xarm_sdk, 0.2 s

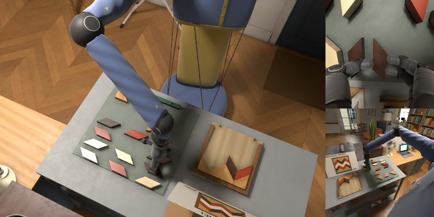R 816 -132 28, 1 -1 -100, -97 25 -1, 29, tips 0 -26 158, 15 25 159, -15 25 159. Camera 1303 -52 1411, -48 -7 -88, -18 98 2
arm.set_servo_cartesian([815.8, -132.1, 28.1, -179.4, -0.2, -104.6])
arm.set_gripper_position(163)
arm.move_thumb(0.0, -26.4, 158.1)
arm.move_index(15.2, 25.2, 159.2)
arm.move_middle(-15.2, 25.3, 159.2)

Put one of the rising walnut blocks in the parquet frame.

arm.set_servo_cartesian([815.6, -130.5, 46.4, -179.5, -0.2, -104.1])
arm.set_gripper_position(77)
arm.move_thumb(0.0, -24.3, 157.1)
arm.move_index(15.2, 24.0, 158.7)
arm.move_middle(-15.2, 24.0, 158.7)
